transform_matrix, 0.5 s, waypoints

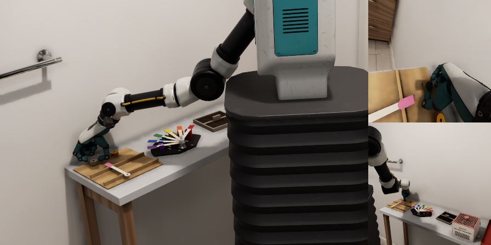R 594 -314 11, 0 0 -100, 100 2 0, 19, tips 17 23 107, 17 71 108, 6 43 74, -10 40 66, -21 39 59. Base. Camera 81 1389 840, 12 -92 -38, -99 -9 -9
matrix: -0.020 1.000 -0.002 0.594 1.000 0.020 0.003 -0.314 0.003 -0.002 -1.000 0.011; gripper: 0.019; thumb: 0.017 0.023 0.107; index: 0.017 0.071 0.108; middle: 0.006 0.043 0.074; ring: -0.010 0.040 0.066; little: -0.021 0.039 0.059
base: 0.000 0.000 0.000

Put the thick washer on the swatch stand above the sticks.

matrix: -0.026 1.000 0.001 0.593 1.000 0.026 -0.006 -0.313 -0.006 0.001 -1.000 0.009; gripper: 0.014; thumb: 0.018 0.028 0.107; index: 0.018 0.066 0.108; ring: -0.010 0.040 0.065; little: -0.021 0.039 0.058
